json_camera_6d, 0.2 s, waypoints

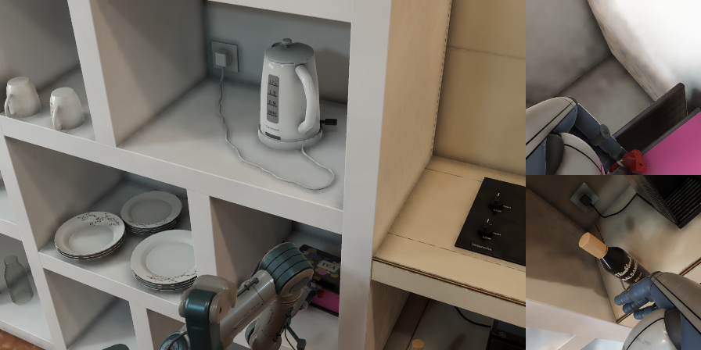R 281 492 1496, -73 -13 67, 66 7 74, 93, tips 15 -10 122, 21 103 119, 4 105 123, -13 105 119, -28 101 98. L 140 306 1803, 53 -2 85, -25 95 18, 0, tips 16 -38 120, 24 -52 120, 7 -52 123, -8 -29 64, -17 -31 57. Camera 1360, -3 -83 -56
{"right": {"position": [0.281, 0.492, 1.496], "rotation": [0.145, -0.989, -0.034, 0.665, 0.072, 0.743], "gripper": 0.093, "thumb": [0.015, -0.010, 0.122], "index": [0.021, 0.103, 0.119], "middle": [0.004, 0.105, 0.123], "ring": [-0.013, 0.105, 0.119], "little": [-0.028, 0.101, 0.098]}, "left": {"position": [0.140, 0.306, 1.803], "rotation": [0.814, 0.302, -0.497, -0.246, 0.953, 0.177], "gripper": 0.000, "thumb": [0.016, -0.038, 0.120], "index": [0.024, -0.052, 0.120], "middle": [0.007, -0.052, 0.123], "ring": [-0.008, -0.029, 0.064], "little": [-0.017, -0.031, 0.057]}}

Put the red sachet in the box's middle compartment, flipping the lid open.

{"right": {"position": [0.282, 0.492, 1.496], "rotation": [0.145, -0.989, -0.034, 0.665, 0.072, 0.743], "gripper": 0.093, "thumb": [0.015, -0.010, 0.122], "index": [0.021, 0.103, 0.119], "middle": [0.004, 0.105, 0.123], "ring": [-0.013, 0.105, 0.119], "little": [-0.028, 0.101, 0.098]}, "left": {"position": [0.145, 0.269, 1.791], "rotation": [0.813, 0.303, -0.497, -0.255, 0.953, 0.163], "gripper": 0.000, "thumb": [0.017, -0.050, 0.116], "index": [0.021, -0.042, 0.116], "middle": [0.006, -0.045, 0.119], "ring": [-0.008, -0.029, 0.063], "little": [-0.016, -0.031, 0.057]}}
